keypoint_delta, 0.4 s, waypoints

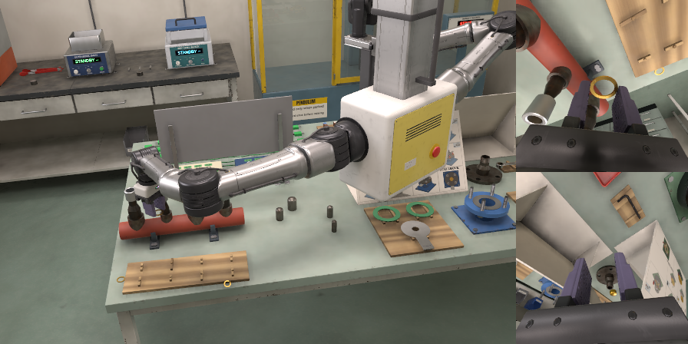R 514 735 1839, 0 100 0, 35 0 94, 34. L -373 872 1325, -1 100 1, -54 0 -84, 32. Base. Camera 1045, -3 50 87, 100 6 0

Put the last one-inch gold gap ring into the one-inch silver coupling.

R500500500500500500500500500 L555439562498500510507500491 B500500500
